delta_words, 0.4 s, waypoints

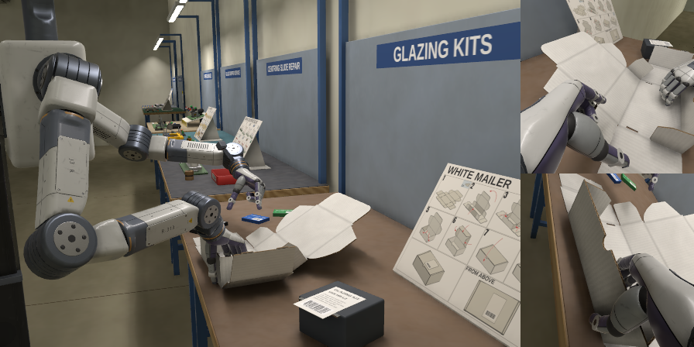R -107 465 1158, 2 100 3, 41 -3 91, 57, tips 17 12 124, 21 90 125, 4 79 124, -12 80 121, -27 82 109. L -56 368 1443, -23 74 -63, -89 11 45, 61, tips 15 6 125, 15 -97 126, 6 -44 75, -10 -40 66, -22 -40 59. Base. Camera 480, -1 18 98, 100 3 0

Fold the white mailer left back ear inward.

R left 1 down 15 near 4 tipnear 2 tipleft 1 open 1t498500501i500497501m500504501r500500500l500501500 L right 18 down 15 away 4 tipaway 7 cw 1 tipright 16 close 8t500494500i500506500m500500499r500499500l500500500 B500500500
